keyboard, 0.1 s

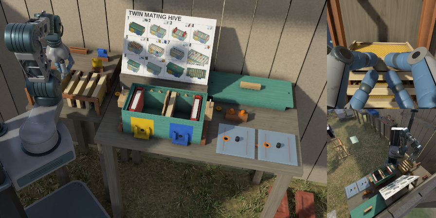R -448 1069 1302, 0 100 0, 83 0 55, 24, tips 0 -21 157, 20 0 157, 0 21 157, -20 0 157. Base. Camera 1223, 1 70 71, 100 -2 0

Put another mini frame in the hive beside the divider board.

> r19 x15 thumb 0 1 -1 index -1 0 -1 middle 0 -2 -1 ring 1 0 -1
